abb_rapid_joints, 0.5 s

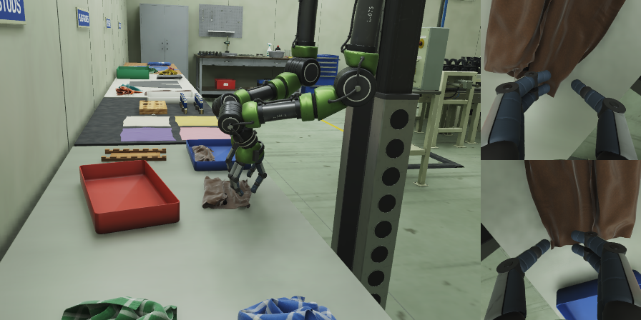R joints -22 -7 85 24 -108 38, 321 -78 864, 4 3 -100, 96 -27 3, 32, tips 0 -25 146, 12 24 147, -12 24 146. L joints -19 -4 83 23 -109 34, 343 87 865, 4 -3 -100, -97 -25 -3, 31, tips 0 25 145, 12 -23 146, -12 -24 147. Torso joints 830. Base. Camera 637 1257 1316, -22 -93 -29, -98 21 4
T_ROB_R: MoveAbsJ [-21.6,-6.7,85.1,24.5,-107.8,37.8], vmax, fine, tool0;
T_ROB_R: g_MoveTo 32.3;
T_ROB_R: Set_thumb [0.0,-25.3,145.8];
T_ROB_R: Set_index [11.5,24.0,146.5];
T_ROB_R: Set_middle [-11.5,24.1,146.3];
T_ROB_L: MoveAbsJ [-19.0,-4.0,82.6,22.7,-109.5,34.4], vmax, fine, tool0;
T_ROB_L: g_MoveTo 31.4;
T_ROB_L: Set_thumb [0.0,24.8,145.1];
T_ROB_L: Set_index [11.5,-23.5,146.5];
T_ROB_L: Set_middle [-11.5,-23.9,146.8];
Set_torso [830.3];
Set_base [0.0,0.0,0.0];

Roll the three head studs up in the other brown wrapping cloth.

T_ROB_R: MoveAbsJ [-22.2,-6.1,83.1,25.0,-107.8,38.4], vmax, fine, tool0;
T_ROB_R: g_MoveTo 32.6;
T_ROB_R: Set_thumb [0.0,-25.3,145.9];
T_ROB_R: Set_index [11.5,24.7,146.5];
T_ROB_R: Set_middle [-11.5,24.7,146.3];
T_ROB_L: MoveAbsJ [-18.8,-3.3,80.4,22.7,-109.5,34.1], vmax, fine, tool0;
T_ROB_L: g_MoveTo 32.0;
T_ROB_L: Set_thumb [0.0,25.1,145.2];
T_ROB_L: Set_index [11.5,-23.8,146.6];
T_ROB_L: Set_middle [-11.5,-24.4,146.7];
Set_base [0.1,-0.1,0.0];
